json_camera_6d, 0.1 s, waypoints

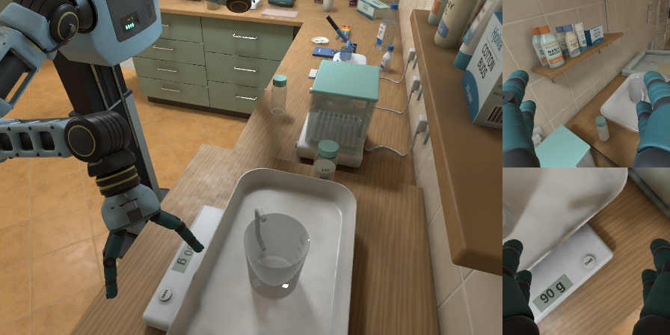R -157 157 514, 30 92 23, -84 37 -39, 112, tips 19 -71 128, 19 71 128, -19 71 129, -19 -70 128. L 56 -495 682, 43 66 -62, -89 44 -15, 112, tips 19 66 131, 19 -66 131, -19 -66 131, -19 66 131. Camera 604, 0 -74 -68
{"right": {"position": [-0.157, 0.157, 0.514], "rotation": [0.450, 0.073, -0.890, -0.839, 0.375, -0.394], "gripper": 0.112, "thumb": [0.019, -0.071, 0.128], "index": [0.019, 0.071, 0.128], "middle": [-0.019, 0.071, 0.129], "ring": [-0.019, -0.070, 0.128]}, "left": {"position": [0.056, -0.495, 0.682], "rotation": [-0.173, -0.609, -0.774, -0.888, 0.437, -0.145], "gripper": 0.112, "thumb": [0.019, 0.066, 0.131], "index": [0.019, -0.066, 0.131], "middle": [-0.019, -0.066, 0.131], "ring": [-0.019, 0.066, 0.131]}}

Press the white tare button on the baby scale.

{"right": {"position": [-0.164, 0.165, 0.521], "rotation": [0.453, 0.074, -0.889, -0.840, 0.370, -0.397], "gripper": 0.112, "thumb": [0.019, -0.071, 0.128], "index": [0.019, 0.072, 0.128], "middle": [-0.019, 0.072, 0.128], "ring": [-0.019, -0.071, 0.128]}, "left": {"position": [0.056, -0.496, 0.683], "rotation": [-0.173, -0.610, -0.773, -0.887, 0.438, -0.146], "gripper": 0.112, "thumb": [0.019, 0.066, 0.131], "index": [0.019, -0.066, 0.131], "middle": [-0.019, -0.066, 0.131], "ring": [-0.019, 0.066, 0.131]}}
